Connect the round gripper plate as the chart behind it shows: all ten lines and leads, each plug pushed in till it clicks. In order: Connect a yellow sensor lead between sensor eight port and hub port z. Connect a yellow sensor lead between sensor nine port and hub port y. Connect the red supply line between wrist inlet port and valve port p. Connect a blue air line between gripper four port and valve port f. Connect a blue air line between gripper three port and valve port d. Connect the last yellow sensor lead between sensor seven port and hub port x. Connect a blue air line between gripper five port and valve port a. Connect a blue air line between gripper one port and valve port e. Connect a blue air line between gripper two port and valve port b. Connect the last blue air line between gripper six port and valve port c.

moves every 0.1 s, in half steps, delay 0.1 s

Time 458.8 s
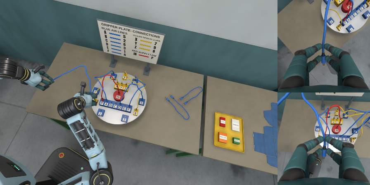C565 R451690326507583556599502485001t518493630i519511630m481513629r481490629e476684237 L393696348530593522559500419002t518508632i519489632m481488630r481510630e307678334

hold
hold
hold
hold
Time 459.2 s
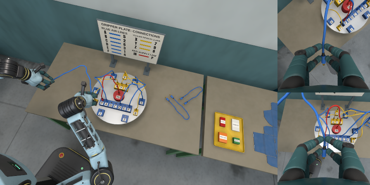C565 R451690326507583556599502485001t518493630i519511630m481513629r481490629e476684237 L393696348530593522559500420002t518507632i519489632m481488630r481510630e307678334

hold
hold
hold
hold
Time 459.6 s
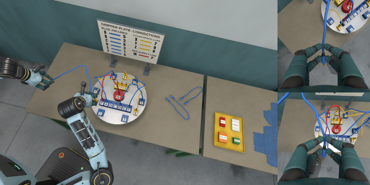C565 R451690327507583556599502485001t518493630i519511630m481513629r481490629e476684237 L393696349530593522559500420002t518507632i519489632m481488630r481510630e307678334

hold
R514498500504494501500 L509506494508510488500
R532496503510486500500 L520514489517520478500
R553496504516478501500 L533524484525532464500
R567498505521474502500 L540530481529540454500
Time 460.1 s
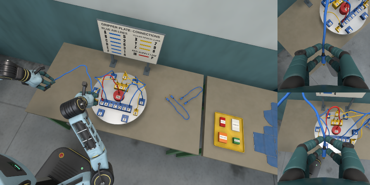C565 R455690327504581559599502490001t518493630i519511630m481512629r481490629e478686233 L395698348539588525553500415002t518507632i519489632m481488630r481510630e303682334

R576502506525472502500 L546536478529544447500
R579504508528474505500 L551540479528546441500
R581510509531476504500 L556542478523546438500
R581518509533480505500 L559546477519544436500
